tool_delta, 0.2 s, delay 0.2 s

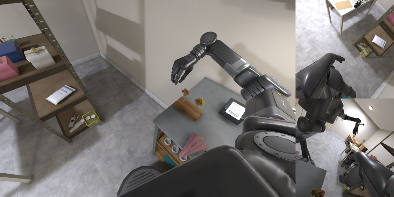R 157 382 438, -27 94 -19, -80 -33 -49, 26, tips 15 26 124, 24 67 126, 6 67 125, -10 40 66, -21 39 60. L -524 305 119, 34 66 67, 72 -64 26, 96, tips 15 12 123, 23 -104 125, 7 -106 126, -10 -41 66, -21 -39 60. Base. Head -22 50. Camera 626, 0 77 64, 100 0 0

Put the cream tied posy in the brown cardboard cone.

R527450499503501468499t500501500i500499499m500500500r499500500l500500500 L500500500t500500500i501499500m500500500r500500499l500500500 B500500500 E501500
